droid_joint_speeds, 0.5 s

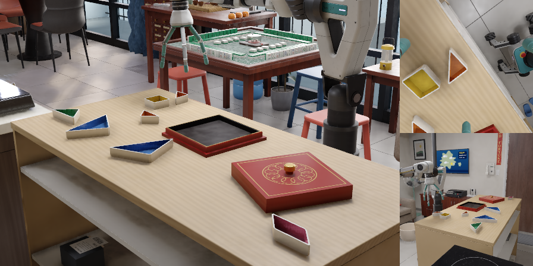R joints 58 85 -45 106 -85 100 76, 405 -413 129, 0 10 -99, -56 82 9, 175, tips 0 -96 200, 83 48 200, -83 48 200. Torso joints 369. Base. Camera 1428 1460 652, -47 -81 -35, -86 50 -1

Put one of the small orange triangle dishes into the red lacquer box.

[0.62, -0.16, -0.62, -0.02, -0.11, 0.04, -0.13, 0.00, 0.000, 0.000, 0.000, 0.000, 0.000, 0.000, 0.000, 0.000, 0.000, 0.001, 0.000, 0.000, 0.000]
